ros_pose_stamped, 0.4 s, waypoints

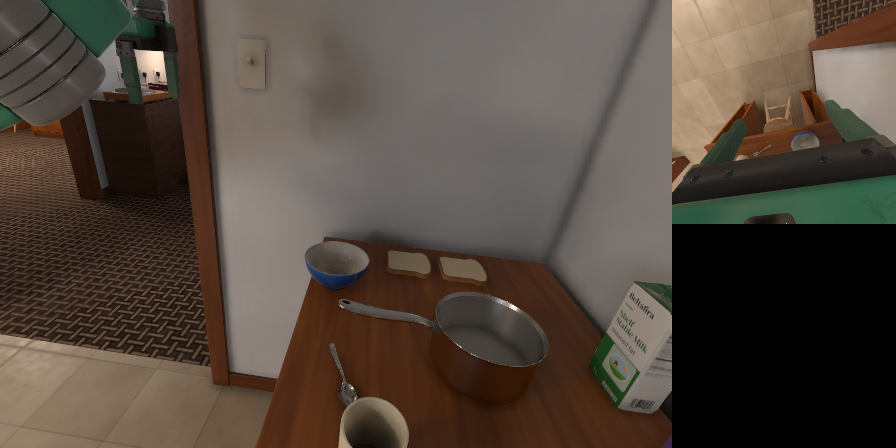R 267 297 394, 0 0 -100, 0 100 0, 110. Base. Camera 684 -345 477, -8 90 -43, 99 12 7
pose: {position: {x: 0.2668, y: 0.2972, z: 0.3940}, orientation: {x: 0.000, y: 1.000, z: 0.000, w: 0.001}}
gripper: {position: 0.1100}
base: {forward: 0.0000, left: 0.0000, turn_left: 0.000}

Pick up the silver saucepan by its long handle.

pose: {position: {x: 0.2655, y: 0.2972, z: 0.3937}, orientation: {x: 0.000, y: 1.000, z: 0.000, w: 0.000}}
base: {forward: 0.0126, left: 0.0000, turn_left: 0.000}
